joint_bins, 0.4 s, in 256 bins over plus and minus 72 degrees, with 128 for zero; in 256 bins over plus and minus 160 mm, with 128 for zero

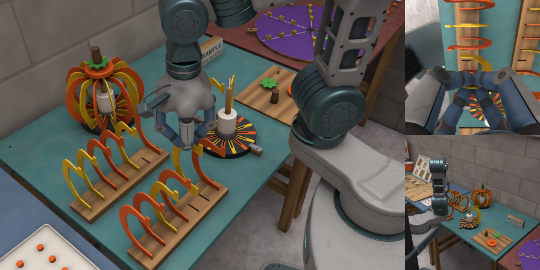R joints 35 -62 -9 120 0 68 93, 442 32 224, 1 0 -100, 42 -91 0, 5, tips 0 -11 157, 11 0 157, 0 13 156, -12 0 157. Torso joints 579. Base. Camera 249 542 748, 22 -70 -69, -95 -30 1

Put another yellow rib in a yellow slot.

134 139 127 100 121 157 106 0 128 128 128 128 128 128 128 128 128 128 128 128 128 128 128 128
